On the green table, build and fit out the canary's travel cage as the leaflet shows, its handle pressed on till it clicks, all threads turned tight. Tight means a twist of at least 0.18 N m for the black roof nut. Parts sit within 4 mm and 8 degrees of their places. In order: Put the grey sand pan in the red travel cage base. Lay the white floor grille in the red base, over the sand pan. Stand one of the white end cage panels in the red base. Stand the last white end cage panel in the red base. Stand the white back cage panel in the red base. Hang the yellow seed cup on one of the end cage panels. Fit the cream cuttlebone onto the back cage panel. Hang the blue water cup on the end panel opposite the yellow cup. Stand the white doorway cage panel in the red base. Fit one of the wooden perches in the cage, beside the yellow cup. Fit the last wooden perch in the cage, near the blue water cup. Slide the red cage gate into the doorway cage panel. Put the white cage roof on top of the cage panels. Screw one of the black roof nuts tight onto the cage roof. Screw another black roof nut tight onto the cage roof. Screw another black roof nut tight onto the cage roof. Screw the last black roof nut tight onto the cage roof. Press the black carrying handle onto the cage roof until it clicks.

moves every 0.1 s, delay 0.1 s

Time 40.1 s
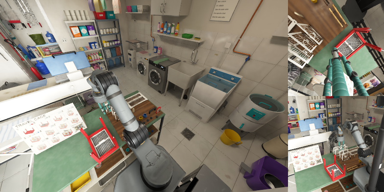C542 R417659379500600500563500422040e453562339

R500480499e499480501
R500485499e499481501
R500492500e498487502
hold
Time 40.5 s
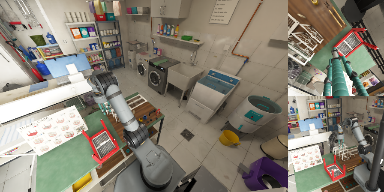C542 R417660379500600500563500422040e453562340

hold
hold
hold
R502504505500505500500
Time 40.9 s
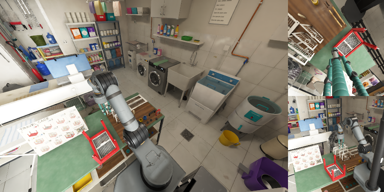C542 R417661379500600500563500422040e453562340

R506512512500511500500
R511522523500518500500
R515529531500525500500
R517534535500530500500
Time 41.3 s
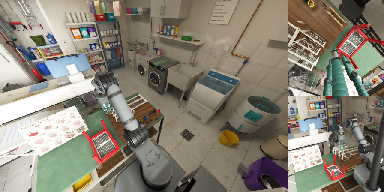C542 R420667386500600500546500411040e453565344

R518535537500531500500
R518535536501531500500
R517534536501531501500
R516533535501529501500
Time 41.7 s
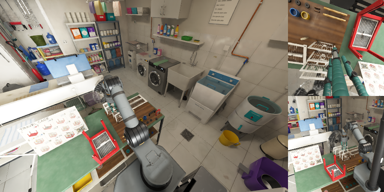C542 R428683401501600499501499400040e453578357

R516530532501527500500
R512523524502520500500
R507514516502513500500
R503507509501508500500
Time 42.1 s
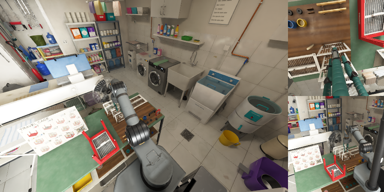C542 R434694413500600499467499406040e456592366

R501504505501504500500
hold
hold
R500500500
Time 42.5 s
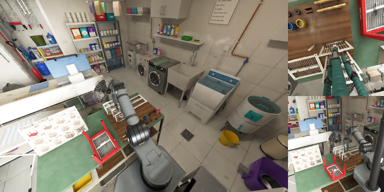C542 R434696415500600500462500408040e457596368

hold
hold
R500505501
R499511501
R499519501
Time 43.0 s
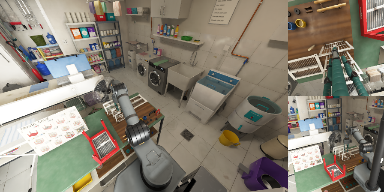C542 R434697415500600500462500408040e457596368

R499522502
R499519502
R499513501
R500508500
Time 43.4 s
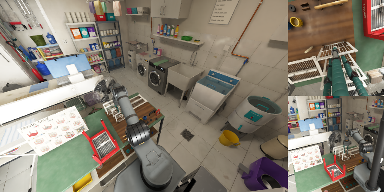C542 R434706416500600499462500408040e456603369

R500504500
hold
hold
hold
R500500500500500500460
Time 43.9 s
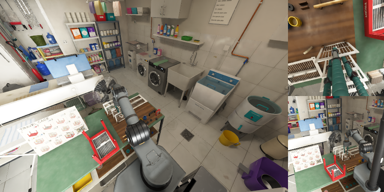C542 R434707416500600500462500408040e456604370

hold
hold
hold
hold
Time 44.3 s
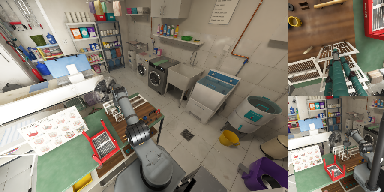C542 R434707416500600500462500408025e456604370

hold
hold
hold
hold
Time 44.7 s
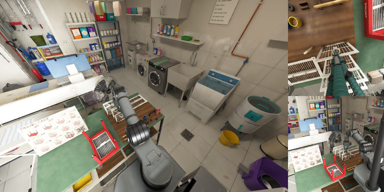C542 R434707416500600500462500408010e456605370

hold
hold
hold
R500491501
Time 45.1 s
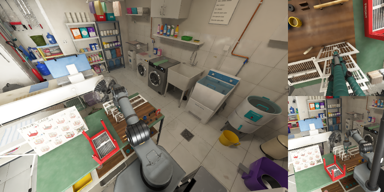C542 R434707416500600499462500408009e456605370

R499481501
R499467500501498501500
R497459498501495501500
R492460494500487500500
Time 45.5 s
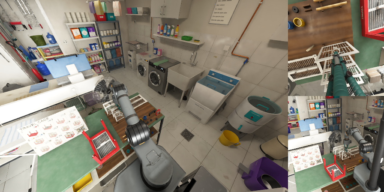C542 R434697416500600500464500407009e457599369

R488466487499479499500
R484469484500473500500
R482469482500470500500
R482468482499469499500
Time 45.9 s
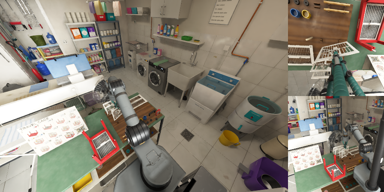C542 R428682410499600501496501400009e456587363

R482469482499468499500
R482470483499468500500
R482471482499468500500
R481475482499468500500
